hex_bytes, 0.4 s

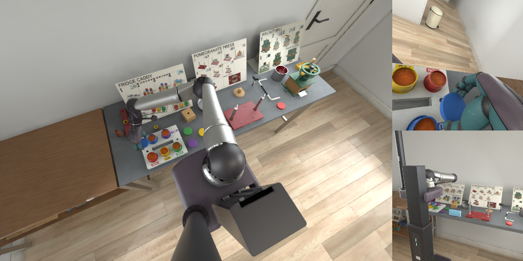R -309 799 299, 0 100 0, -18 0 -98, 52, tips 15 11 124, 24 77 125, 6 78 125, -10 41 56, -22 41 51. Base. Camera 905, 0 90 43, 100 0 0

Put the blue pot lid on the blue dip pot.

89F64C85B8008168D59C58008008008008008008008008008048167FB7FA8107F8800800800
